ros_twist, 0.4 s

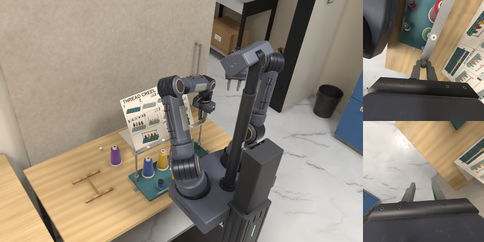R 388 -411 281, 0 0 -100, 64 77 0, 43. L 329 -134 228, 0 0 -100, 97 26 0, 15. Base. Camera -703 925 1436, 57 -51 -64, -62 -78 7

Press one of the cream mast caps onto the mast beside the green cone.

right_twist: {linear: {x: 0.000, y: 0.000, z: 0.000}, angular: {x: 0.00, y: 0.00, z: 0.00}}
right_gripper: {position: 0.043}
left_twist: {linear: {x: -0.001, y: 0.000, z: -0.011}, angular: {x: 0.00, y: 0.00, z: 0.00}}
left_gripper: {position: 0.000}
cmd_vel: {linear: {x: 0.000, y: 0.000}, angular: {z: 0.000}}
